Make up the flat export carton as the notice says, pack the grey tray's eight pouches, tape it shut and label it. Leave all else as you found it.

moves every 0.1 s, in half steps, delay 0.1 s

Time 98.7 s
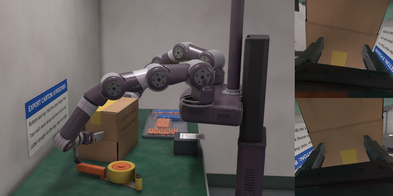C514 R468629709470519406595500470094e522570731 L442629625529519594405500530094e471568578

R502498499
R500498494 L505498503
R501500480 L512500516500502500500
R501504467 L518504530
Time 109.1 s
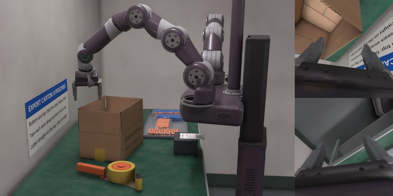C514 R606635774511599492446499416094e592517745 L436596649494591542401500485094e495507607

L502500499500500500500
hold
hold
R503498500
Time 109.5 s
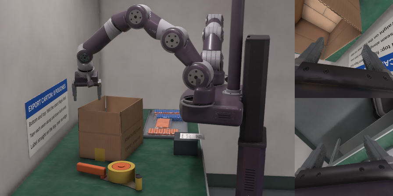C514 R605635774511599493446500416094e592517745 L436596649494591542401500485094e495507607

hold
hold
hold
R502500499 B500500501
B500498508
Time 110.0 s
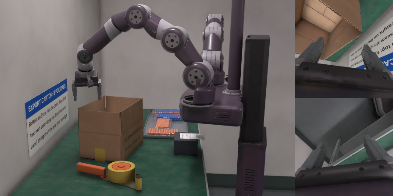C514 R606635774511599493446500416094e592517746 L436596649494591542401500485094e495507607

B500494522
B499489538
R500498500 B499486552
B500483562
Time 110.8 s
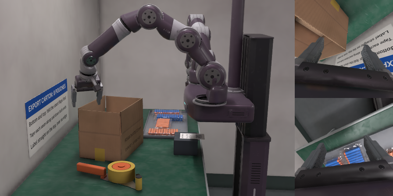C514 R571635786513599496469500405094e565518755 L438596622484591539408500461094e506507597

B499484560
B499487549
R503498497500500500500 B500491535
B500495519
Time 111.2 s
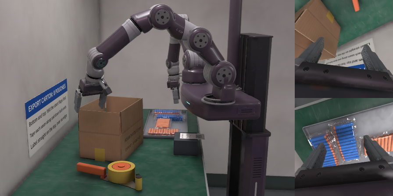C514 R546635789514599498486500401094e546517757 L444596604477591535416500445094e515507591

R501498498
hold
hold
hold
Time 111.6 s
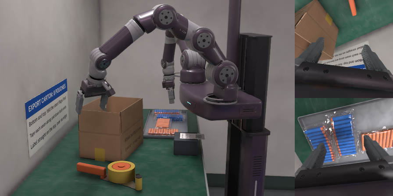C514 R541635789514599498490500401094e542517757 L446597601476591535418501442094e517507590

hold
R496532501502500508500
R490566501502498516500
R488580501501498520500
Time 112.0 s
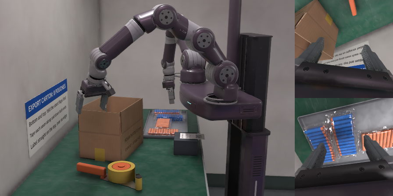C514 R541637789512599499490500401094e542519758 L446596601476591535418500442094e517507590

R490574502502500518500
R496560499503500512500
R500546498
R500538498
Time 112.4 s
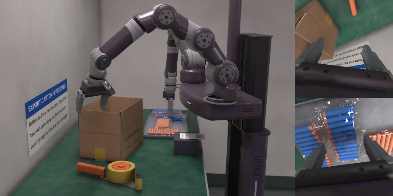C514 R538653790501600499490499400094e543531764 L446596601476591535418500442094e517507590

R501536498
R502536500
R502534500
R501522498
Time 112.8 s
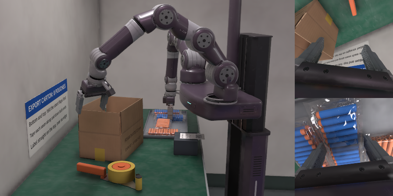C514 R538661790500600500490500400094e543538767 L446596601476591535418500442094e517507590

hold
R501504498500500500468
hold
hold
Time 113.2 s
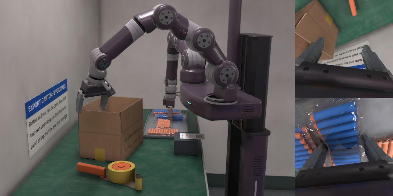C514 R538664790500600500490500400075e543541767 L446597601476591535418500442094e517507590

hold
hold
R501502498
hold
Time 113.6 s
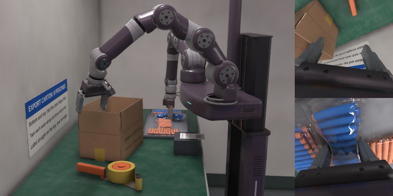C514 R538664790500600500491500400062e543541767 L446596601476591535418500442094e517507590

hold
hold
hold
hold
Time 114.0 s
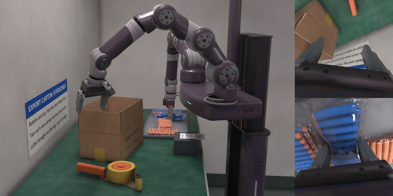C514 R538664790500600500490500400062e543540767 L446596601476591535418500442094e517507590

R501482498
R501458498
R502432500
R497416497500498500500
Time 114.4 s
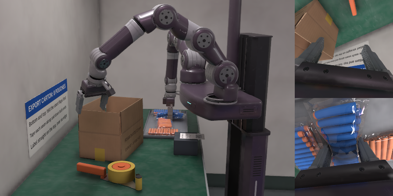C514 R538660790500600500490500400062e543537766 L446597601476591535418500442094e517507590

R480412485500486500500
R460416471500474500500
R438426458500460498500
R421436448500450498500
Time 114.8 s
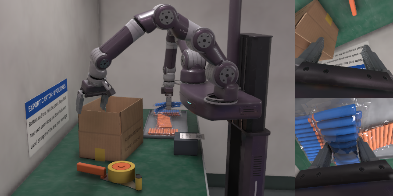C514 R534643787500600501500501400062e541522759 L446596601476591535418500442094e517507590

R413444440500444498500
R415446435500442498500
R419446432500444498500
R420444429498444499500
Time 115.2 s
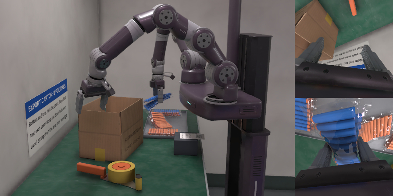C514 R517631776502600502536501407062e530511747 L446597601476591535418500442094e517507590

R421446425498446499500
R423446424500446500500
R426446420500446500500
R430446417500446500500
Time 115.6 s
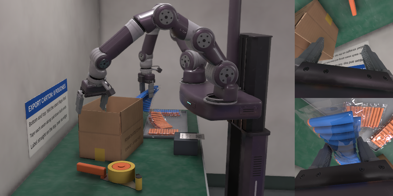C514 R501620761503600503569500427062e523503733 L446596601476591535418500442094e517507590

R433448414500446500500
R435448413500446500500
R438446410500446500500
R440446408500446500500
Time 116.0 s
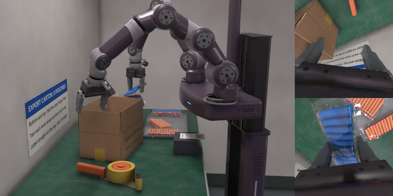C514 R487610745502600505591500458062e520496719 L446596601476591535418500442094e517507590

R444448407500446500500
R447450404500448500500
R450450401500448500500
R454454398500446500500
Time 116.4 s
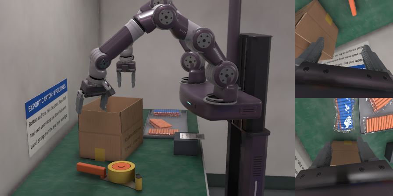C514 R475599726501600507600500495062e520492706 L446597601476591535418500442094e517507590

R457462393500444500500
R458472391499442502500
R463482386499442502500
R467492385500442502500
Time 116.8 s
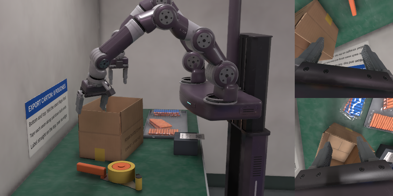C514 R465592705498600508594500534062e520490696 L446596601476591535418500442094e517507590

R473502383500442500500
R474508381500440500500
R480516381500440502500
R485522382499442502500
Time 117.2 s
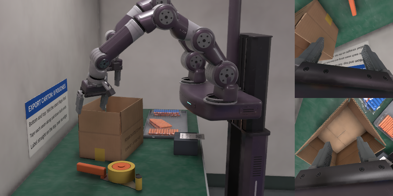C514 R459592681495600507573499569062e517493686 L446596601476591535418500442094e517507590

R489526381499442502500
R493526388499446502500
R496518429499464502500
R499506473
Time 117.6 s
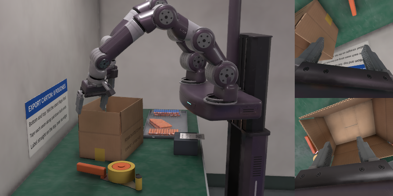C514 R456597658491599505540499592062e513498675 L446597600476591535418500442094e517507590

hold
R502498501
hold
hold
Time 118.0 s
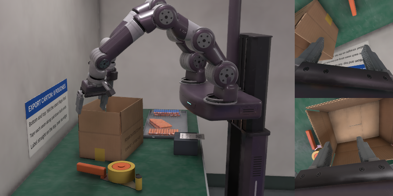C514 R456598654490599504534500594062e512498674 L446596601476591535418500442094e517507590

R501498498
R501498498
hold
R502498500
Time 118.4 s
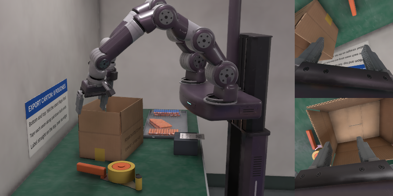C514 R455598654490599504534500594062e512498673 L446597600476591535418501442094e517507590

hold
hold
R526498537500536500521
R551498572500572500532
R564498589500588502500
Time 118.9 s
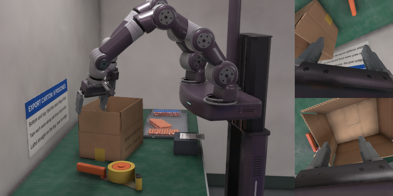C514 R458598658491599505549500587085e513497674 L446597600476591535418501442094e517507590

R566498589500590500500
R565498587502590500500
R563500587502592500500
R565500587502592500500
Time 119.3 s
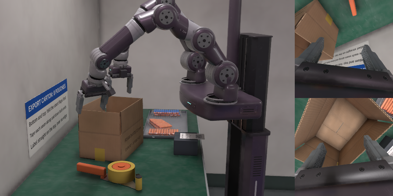C514 R471597676495599510591501541094e521492682 L446596601476591535418501442094e517507590

R565500587501590498500
R567502586501590498500
R567506586501592498500e517488535
R565510587501592498500e513492534
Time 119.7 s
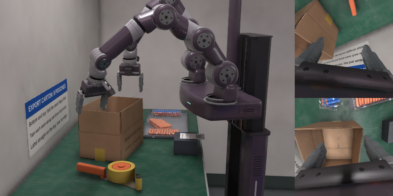C514 R484598694502599511597500477094e527488690 L446596601476591535418501442094e517507590

R565518587503590497500e507496537
R565526585503590497500e502504539
R567530584501590498500e495508545
R567536584501590498500e490512552
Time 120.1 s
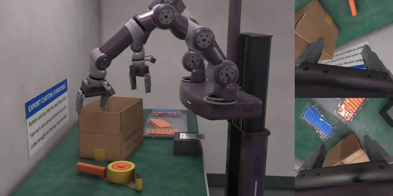C514 R497602711510599507564499423094e529487698 L446597601476591535418501442094e517507590

R567538584504590499500e490516560
R564538583504590499500e492520566
R561536578501584498500
R539522550501554498500
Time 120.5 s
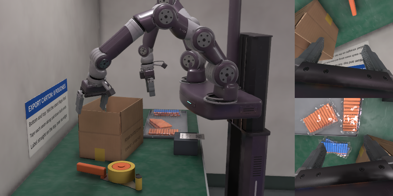C514 R510610728513599500505499400094e528490710 L446596601476591535418501442094e517506590

R517508520502522500500
hold
R503498497
hold
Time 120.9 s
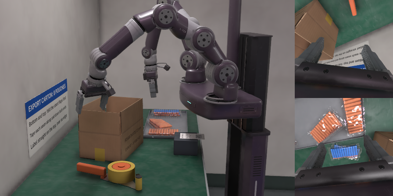C514 R513612732513599498488499401094e528492716 L446597601476591535418500442094e517506590

hold
R474520513500462500500
R444542524502422500500
R429554528502404500500
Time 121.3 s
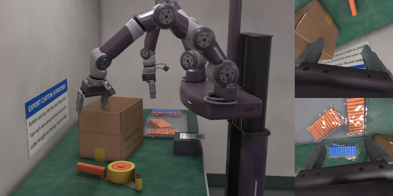C514 R510615733514599500505500400094e526493717 L446596601476591535418500442094e517506590

R427554529500402500500
R427552529500402500500
R429550528500400502500
R429550528501400504500
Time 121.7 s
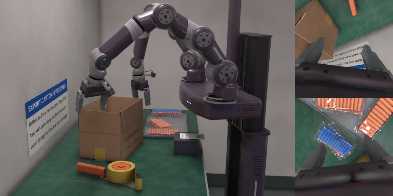C514 R495627740511599509568499427094e512504721 L446597601476591535418500442094e517506590

R432548525502408501500
R454530516502442501500
R481510507500476502500
hold
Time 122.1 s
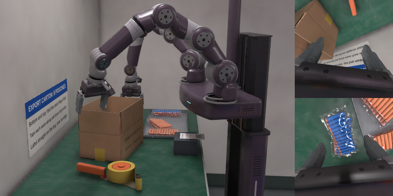C514 R483635744505599513596499471094e503513723 L445597601476591535418500442094e517506590

hold
R499530494495502503500
R492566492487502507500
R491582490484502508500
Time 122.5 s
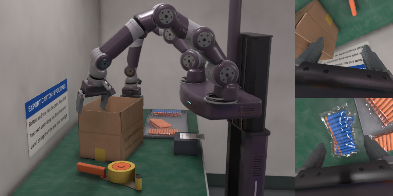C514 R483639743503599510596500472094e503515725 L446596600476591535418500442094e517506590

R492576492485502506500
R496562493489502505500
R499548496
R501538498
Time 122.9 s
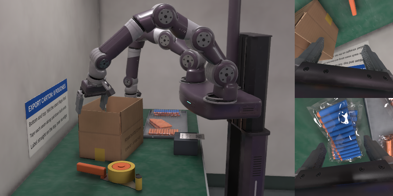C514 R481654742500600500595500470094e497528731 L446596601476591535418500442094e517506590

R501536498
R502536500
R502534500
R502520500
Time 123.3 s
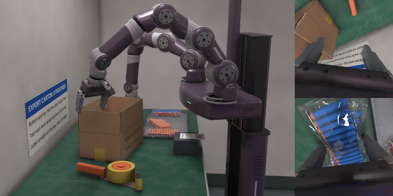C514 R481663742500600500595501470094e495536733 L446596601476591535418500442094e517506590

hold
hold
R503498497500500500490
R501498498500500500466
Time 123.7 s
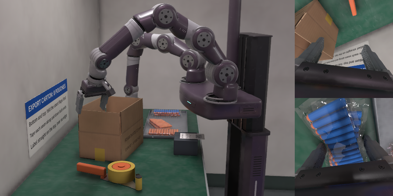C514 R481664742499600500595501470094e494539734 L446596601476591535418500442094e517506590

hold
hold
R504498499
hold
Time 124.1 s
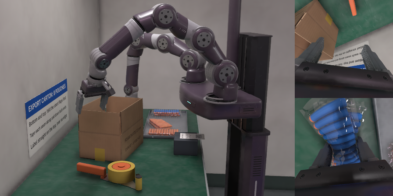C514 R481664742499600500595501470060e494539733 L446596601476591535418500442094e517506590

hold
hold
hold
hold
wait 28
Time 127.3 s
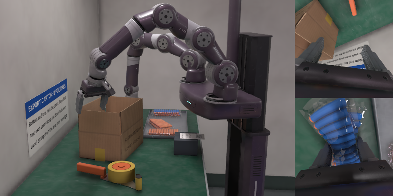C514 R481664742499600500595501470060e494539734 L446596601476591535418500442094e517506590

hold
hold
hold
hold
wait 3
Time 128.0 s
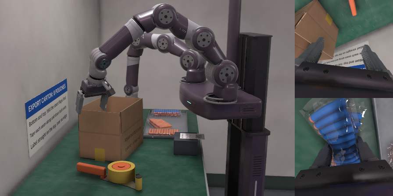C514 R481664742499600500595501470060e494539734 L446596601476591535418500442094e517506590

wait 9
R502494500
R502476500
R501454498
R501432498
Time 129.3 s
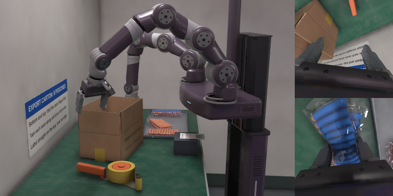C514 R481661742499600501595501470060e495537733 L446597601476591535418500442094e517506590

R501416498500498500500
R499402496500490500500
R499394494502482500500
R498386490502472500500
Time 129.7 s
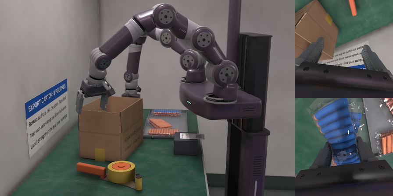C514 R481644741499600501597501475060e499523730 L446596601476591535418500442094e517506590

R497382486501464498500
R494380483501458498500
R493380481504456499500
R492380475504454499500
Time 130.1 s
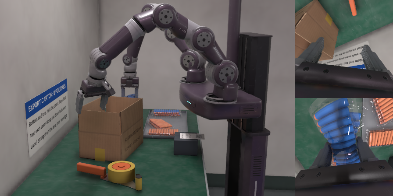C514 R479620739499600502600501500060e509504721 L446596601476591535418501442094e517506590

R491386465502452500500
R483400442502450500500
R478416421502448500500
R473442402502450500500
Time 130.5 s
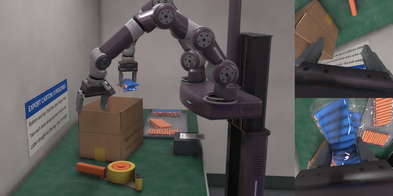C514 R476598730497600505594501534060e521491710 L446596601476591535418500442094e517506590

R470466390502454501500
R469482384500458502500
R470490382500460502500
R470494382500460502500
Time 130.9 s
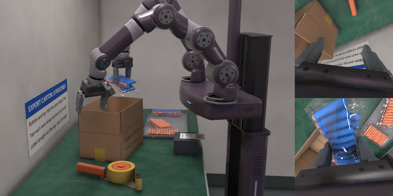C514 R470592708495600506579500562060e524488699 L446597601476591535418500442094e517506590

R470496382499460502500
R470502382499462502500
R470506380499464502500
R470514382499466502500
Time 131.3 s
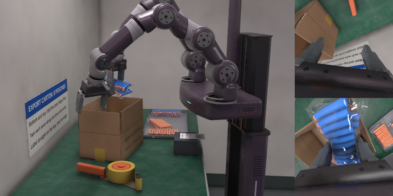C514 R464592684493600505559500581060e521489689 L446596601476591535418500442094e517506590

R470518382499468502500
R471522384499468502500
R473522391499472502500
R482514430499482502500
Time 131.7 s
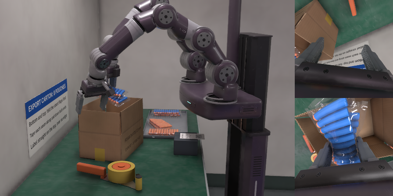C514 R457596660491600504539500592060e515494678 L446597600476591535418500442094e517506590

R495504470
hold
R502498501
hold
